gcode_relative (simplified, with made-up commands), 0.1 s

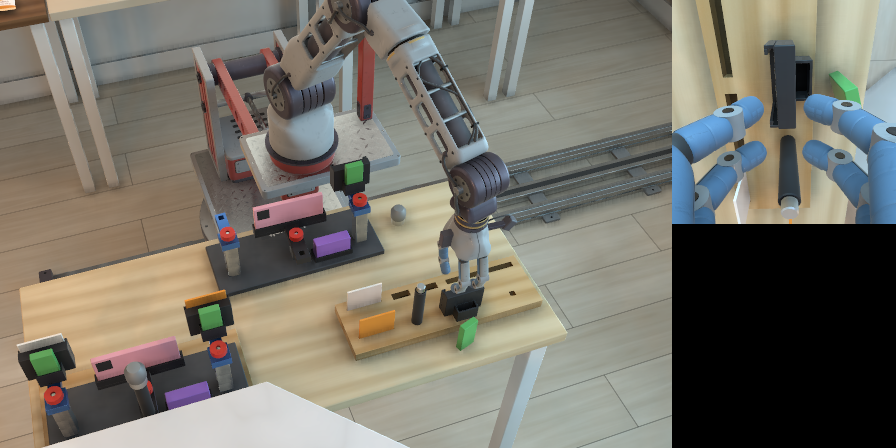R 882 128 132, 0 -1 -100, 100 -4 0, 27, tips 18 -21 146, 18 22 147, -18 21 146, -18 -21 147. Base. Camera 1684 -419 1311, -63 23 -74, 35 94 0

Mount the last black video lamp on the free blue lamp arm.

G91 G1 X0.5 Y5.7 Z-9.1
